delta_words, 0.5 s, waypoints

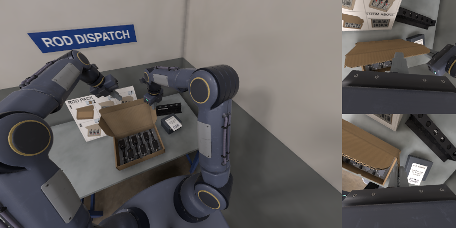R -103 486 490, -12 99 8, 57 0 82, 2. L -267 384 455, 30 91 27, 90 -37 24, 0. Base. Head -23 48. Camera 1588, 0 75 67, 100 0 0

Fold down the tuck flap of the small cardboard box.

R down 1 tipaway 0 close 2 L right 48 down 29 away 33 tipaway 4 ccw 2 tipright 9 B500500500
